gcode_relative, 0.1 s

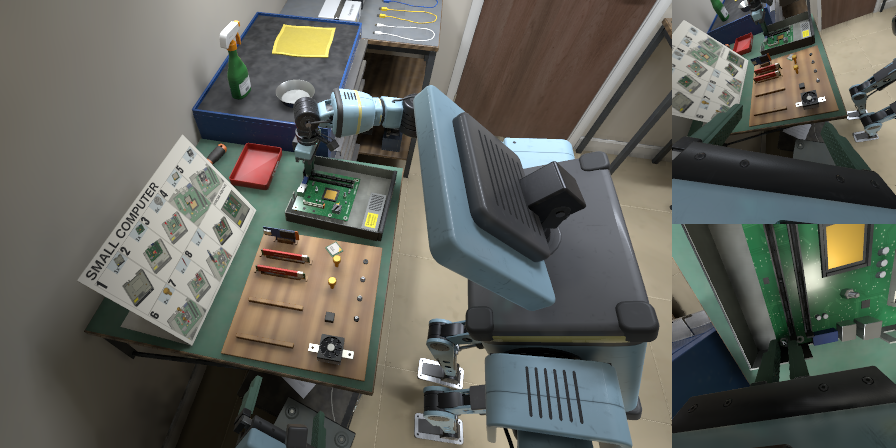R 618 -398 31, 1 0 -100, 7 100 0, 13. L 471 316 247, 14 -80 -58, -87 18 -46, 110. Base. Camera 374 424 911, 11 -57 -81, -98 -20 0

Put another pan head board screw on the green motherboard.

T1 G91 G1 X-0.1 Y-0.4 Z7.0 A0.0 B0.0 C0.0 S22.8
